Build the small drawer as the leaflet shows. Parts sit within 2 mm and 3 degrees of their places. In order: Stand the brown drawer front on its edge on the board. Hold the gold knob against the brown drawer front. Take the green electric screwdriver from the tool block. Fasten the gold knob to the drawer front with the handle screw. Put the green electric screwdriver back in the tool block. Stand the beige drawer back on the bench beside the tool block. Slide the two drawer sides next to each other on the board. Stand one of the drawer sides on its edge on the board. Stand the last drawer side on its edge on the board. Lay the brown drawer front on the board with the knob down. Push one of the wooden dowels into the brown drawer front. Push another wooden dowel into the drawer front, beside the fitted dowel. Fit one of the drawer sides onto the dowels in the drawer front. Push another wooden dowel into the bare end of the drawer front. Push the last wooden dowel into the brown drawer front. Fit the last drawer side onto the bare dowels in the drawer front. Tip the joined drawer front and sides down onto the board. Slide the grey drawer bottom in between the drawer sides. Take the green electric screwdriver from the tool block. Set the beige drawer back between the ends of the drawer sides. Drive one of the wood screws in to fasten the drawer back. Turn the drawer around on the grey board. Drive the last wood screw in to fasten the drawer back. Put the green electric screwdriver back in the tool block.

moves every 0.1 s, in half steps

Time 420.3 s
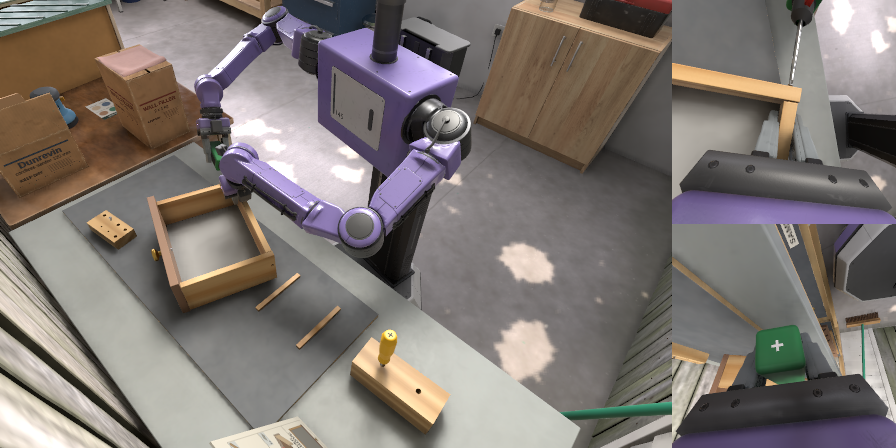C547 R412707508510580441587522545046e457636602 L438701461481591538589499545019e518658394

R511498485
R511498485
R512498484
hold
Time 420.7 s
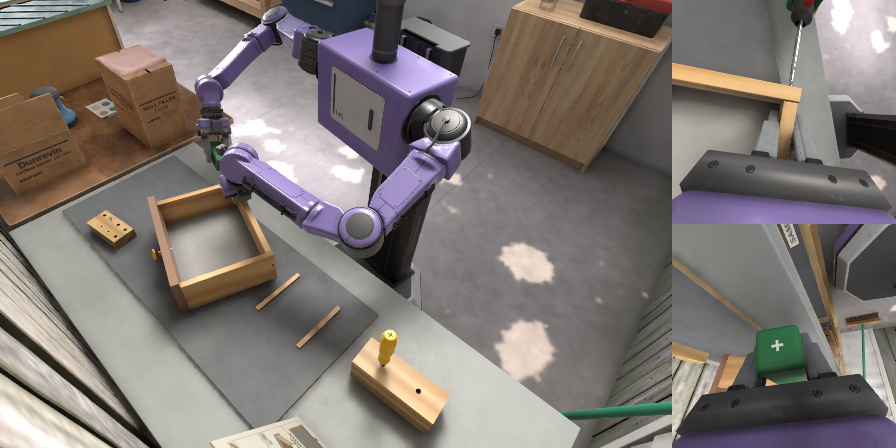C547 R412706507510580441587522545046e456636602 L438701460481591538589499545019e518658394

hold
hold
R511498485
R512498484
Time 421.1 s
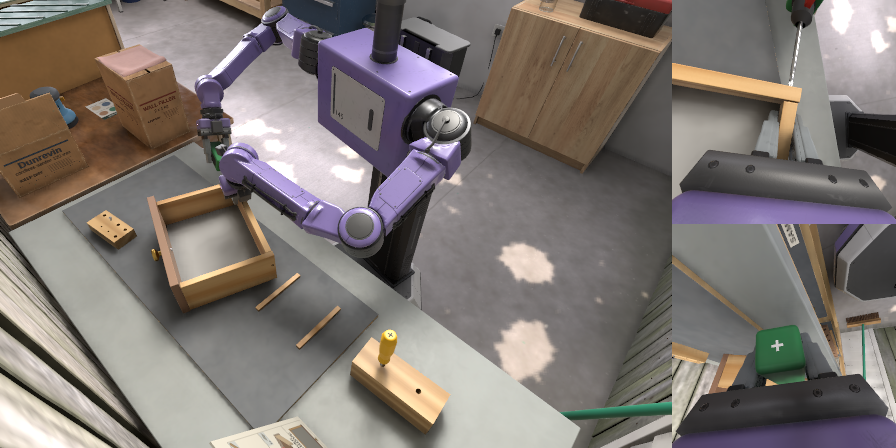C547 R413706507510580441586522545046e456636602 L438701460482591538589499545019e518658394

hold
hold
hold
hold
